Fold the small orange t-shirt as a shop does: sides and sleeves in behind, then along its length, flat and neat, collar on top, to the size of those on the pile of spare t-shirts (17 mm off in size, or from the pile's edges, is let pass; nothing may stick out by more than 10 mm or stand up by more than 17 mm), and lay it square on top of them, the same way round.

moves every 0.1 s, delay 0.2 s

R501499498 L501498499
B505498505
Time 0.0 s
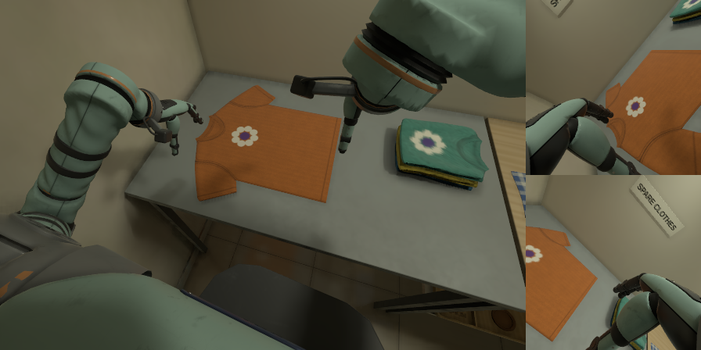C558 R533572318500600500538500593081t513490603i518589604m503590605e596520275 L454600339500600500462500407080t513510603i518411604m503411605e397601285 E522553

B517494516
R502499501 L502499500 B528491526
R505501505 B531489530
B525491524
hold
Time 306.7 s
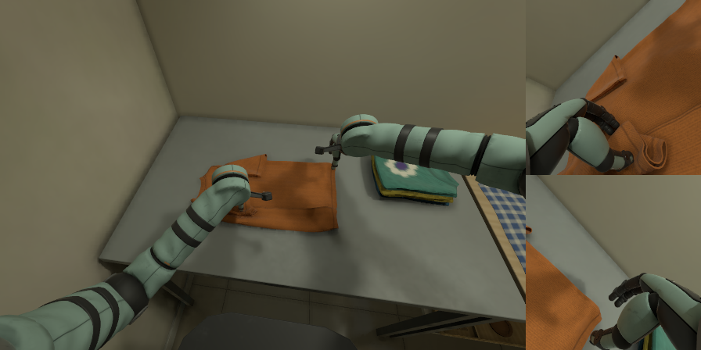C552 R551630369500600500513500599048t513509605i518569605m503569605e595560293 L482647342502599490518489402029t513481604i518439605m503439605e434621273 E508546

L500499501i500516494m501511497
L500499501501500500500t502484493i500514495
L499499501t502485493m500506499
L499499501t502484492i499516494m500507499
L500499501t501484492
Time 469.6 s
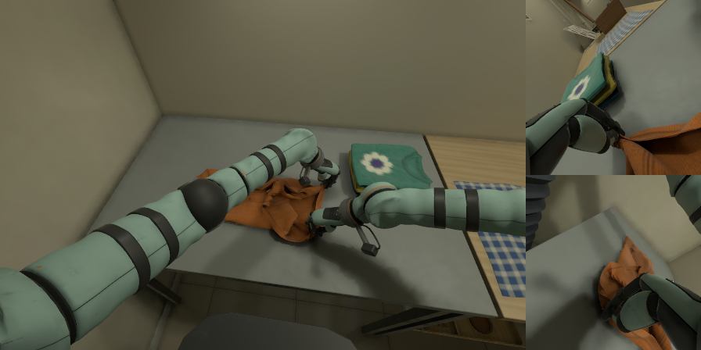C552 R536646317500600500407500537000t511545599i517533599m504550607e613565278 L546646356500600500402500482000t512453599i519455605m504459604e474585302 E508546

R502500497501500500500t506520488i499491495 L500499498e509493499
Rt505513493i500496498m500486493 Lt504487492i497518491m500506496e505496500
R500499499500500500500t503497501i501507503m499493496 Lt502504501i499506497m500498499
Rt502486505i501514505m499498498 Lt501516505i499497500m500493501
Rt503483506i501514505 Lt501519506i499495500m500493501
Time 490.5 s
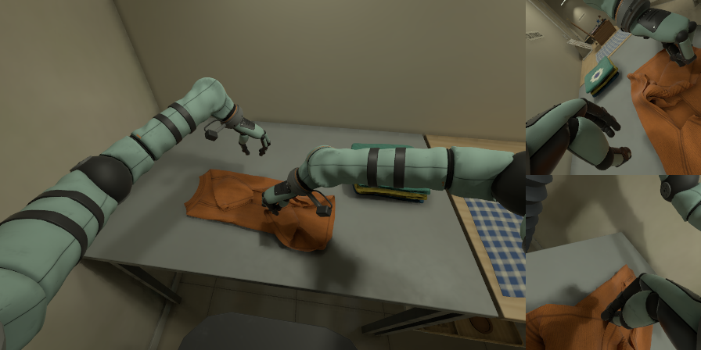C552 R507635327500600500400500507000t507542602i516536603m505538561e589564295 L492624370500600500400500496026t512480604i518441605m503441605e430581310 E508546

Rt503497501
Rt503498501i501505502
Ri501505502m500500499
hold
Rt502498501
hold
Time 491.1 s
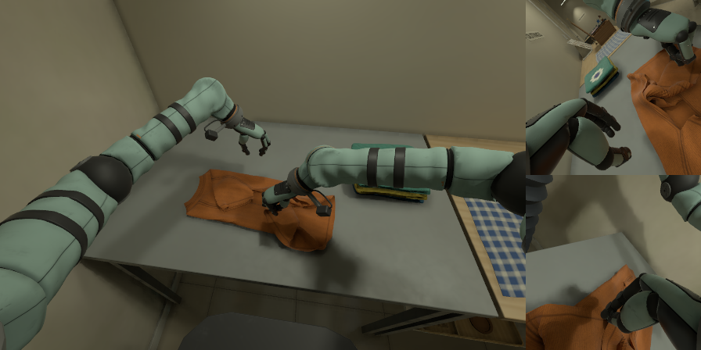C552 R507635327500600500400500506000t508540601i517537604m505537561e589564295 L492624370500600500400500496026t512480604i518441605m503441605e430581310 E508546

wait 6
Rm500500499
Rt502498500
Ri501503501
hold
Rt501501500i502502501
Rt501499500i501505502m500499501
Rt500488503i501516504m500499512
Rt497468505i501533504m499511532
Rt501454502i502544499m498537542
Rt503460499i501534498m499547533
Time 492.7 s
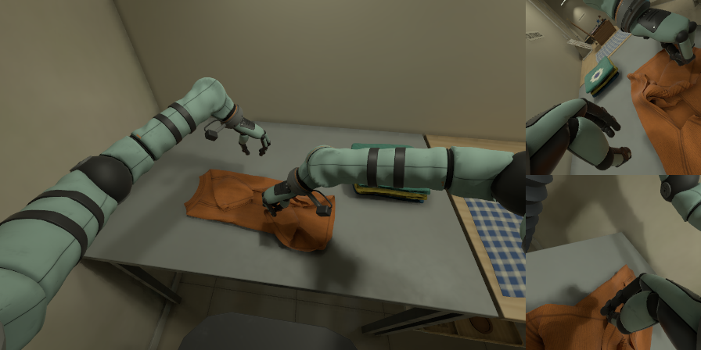C552 R507635327500600500400500506000t508536602i519546607m505535566e589564295 L492624370500600500400500496026t512480604i518441605m503441605e430581310 E508546

Ri500519497
Rt502488498i499511497m500520503
Rt501495499m500513500
Rt501498500
Rt501500500i499501499m500504499
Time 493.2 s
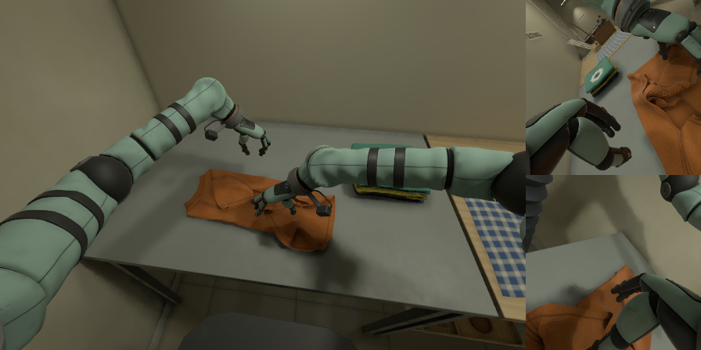C552 R507635327500600500400500506081t511490603i520587605m503583606e589564295 L492624370500600500400500496026t512480604i518441605m503441605e430581310 E508546

Ri499500500
R499499498t501504502i499497501m500497500
Ri499497501m500497500
R498499499500499500500t501507501i499493501m500496500
R498499499m500495500
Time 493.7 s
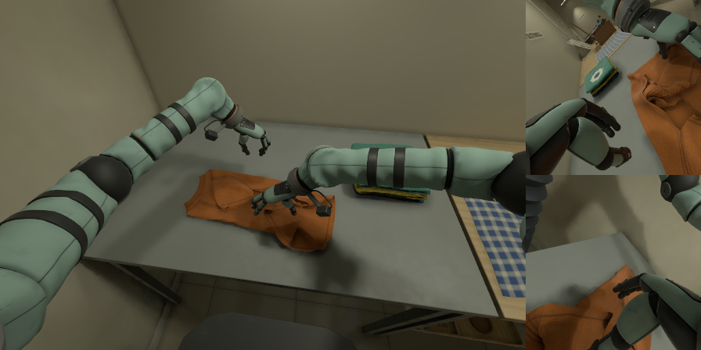C552 R506635326500600500400500506081t512491604i518588605m503587605e589564295 L492624370500600500400500496026t512480604i518441605m503441605e430581310 E508546

R498500498t500505500i500496500m500495500
R498500498500499500500t500504500i500496500m500495500
R498501498t500505500i500496500m500495500
R498501498t500505500i500496500m500495500
R498501498500499499500t500508500i500494500m500492500
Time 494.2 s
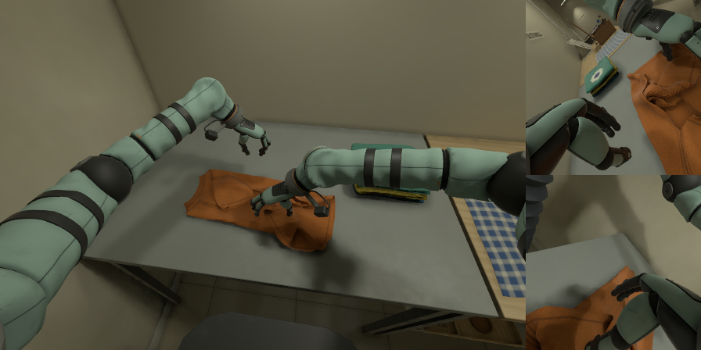C552 R505636326500600500400500505068t512499605i518579606m504580605e588565296 L493624370500600500400500496026t512480604i518441605m503441605e430581310 E508546

R498502498t500505500i500491500m500495500
R498503498501499500500t500508500i500489500m500493500
R498504498t500504500i500495500m500495500
R499505497t500507500i500496500m500492500
R499507497t500504500i500495500m500495500
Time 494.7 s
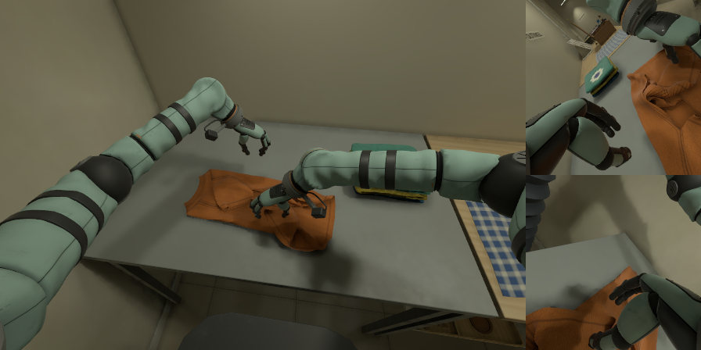C552 R504638326500600500400500503049t513508605i517568606m504572605e587566296 L493624370500600500400500496026t512480604i518441605m503441605e430581310 E508546

R499509498t500504500m500495500
R499509499t500504500i500496500m500495500
R500507499t500504500
R501505499500500500500t500501500i500497500m500499500
R500504499t501510498i500491498m500497499
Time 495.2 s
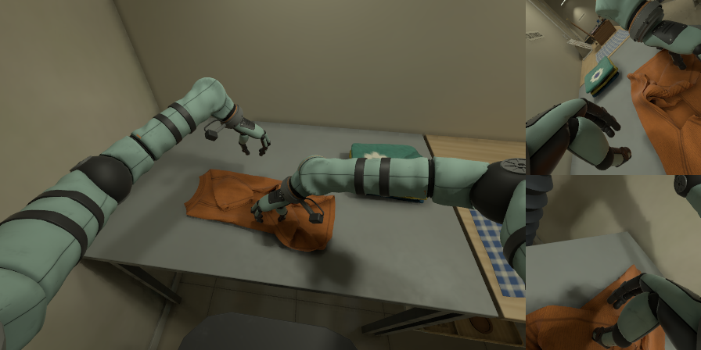C552 R503643325500600500400500503036t513514605i517562606m504563605e585570295 L493624370500600500400500496026t512480604i518441605m503441605e430581310 E508546

R500502499t501517496i500486497m500494498
hold
R500499498t500507499i500495499m500496500
Rt500499501i500500501
R500499499t500495502i500502501m500499501
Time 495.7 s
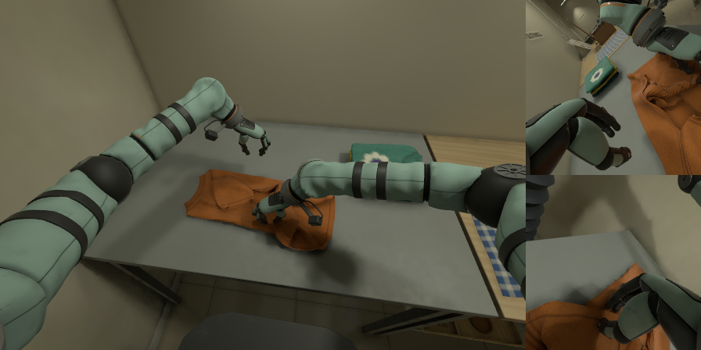C552 R504645326500600500400500503011t513530601i517549603m504557604e585571295 L493624370500600500400500496026t512480604i518441605m503441605e430581310 E508546

Rt500495502
Rm500499500
Ri500500501m500499500
Ri500500501
Rt500498501i500502501m500500501
Rt500495501i500506501m500504501
Rt500492500i500511500m500507500
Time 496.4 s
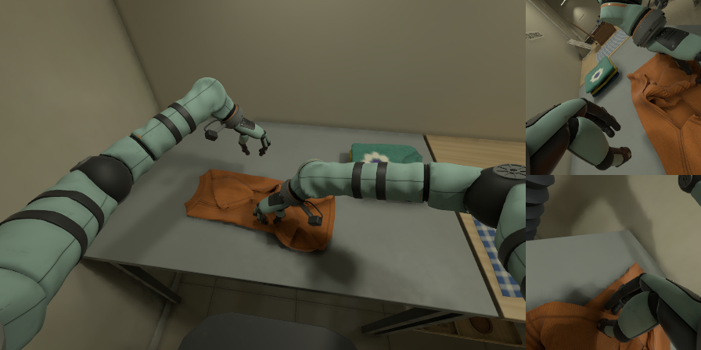C552 R503645326500600500400500503016t513525604i517551605m504555605e585571295 L493624370500600500400500496026t512480604i518441605m503441605e430581310 E508546

Rt500493500i500510500
Rm500504500
hold
hold
hold
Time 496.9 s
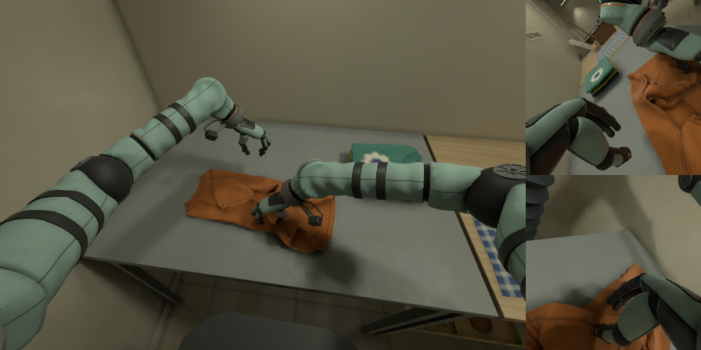C552 R503645326500600500400500503033t513517604i517562605m504562605e585571295 L493624370500600500400500496026t512480604i518441605m503441605e430581310 E508546

Rt500498500i500501500m500501500
Rt500499500
Rt500498500i500502500m500502500
Ri500501500m500501500
Rt500498500i500502500m500502500
Rt500498500
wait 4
Rt500505500i500497500m500498500
R501500498t501517497i500490499m500494499
Rt503529491i500481495m500490497
Rt504536485i499476492m500486496
Ri499481493m500488496
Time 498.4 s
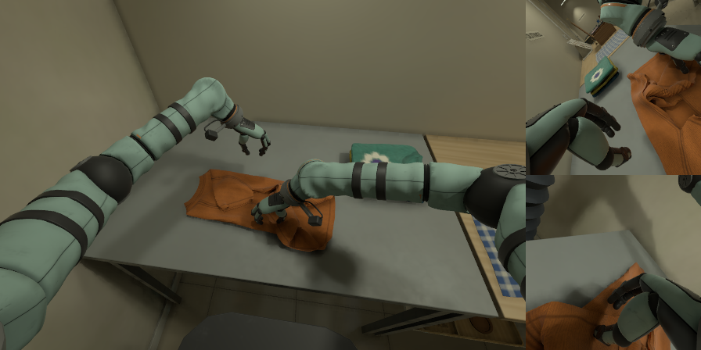C552 R504646325500600500400500503025t513523603i518559605m504561605e585572295 L493624370500600500400500496026t512480604i518441605m503441605e430581310 E508546

Rt501511495i500491497m500492498
R501499499t501503500i500493499m500497501
Rt500500502i500494499
Rt500497503i500496500m500501502
Rt500496503i500497499
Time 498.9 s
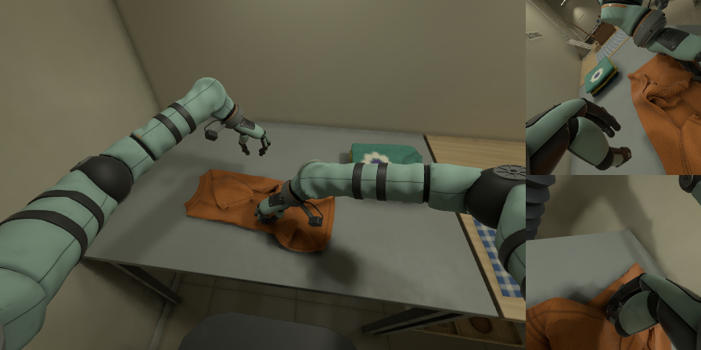C552 R504646325500600500400500503000t514543597i517548603m504548602e585572295 L493624370500600500400500496026t512480604i518441605m503441605e430581310 E508546

R501498499t500494503i500499500m500501501
Rt499488505i500503502m500502502
R501498499t500494503i500502501
Rt501503499i500498499m500499500
R501499498t501510497i500494498m500497499
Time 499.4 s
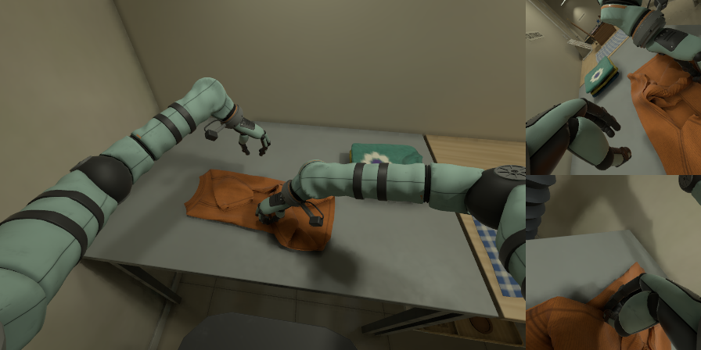C552 R504646326500600500400500503003t513534603i517549605m504550604e586572295 L493624370500600500400500496026t512480604i518441605m503441605e430581310 E508546

Rt501511497i500494498
R501498499t502516493i500489496m500494498
R501498499t504524486i499483492m500491496
R502498499t504524484i499481490m500491496
Rt505522485i498481490
